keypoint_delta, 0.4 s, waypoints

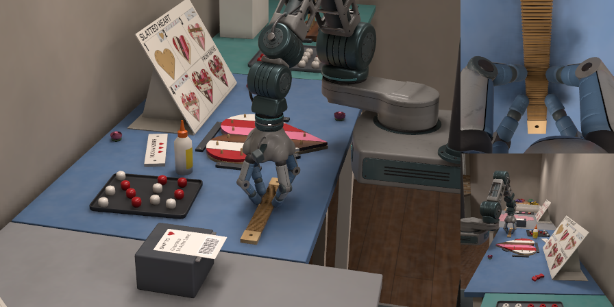R 73 762 1462, 0 100 0, -49 0 87, 41, tips 0 -32 156, 29 0 155, 0 29 155, -31 0 156. Base. Camera 783, -1 41 91, 100 1 0

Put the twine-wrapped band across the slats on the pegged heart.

R499477506493499515509499485t500506499i490500497m500491497r510500497 B500500500
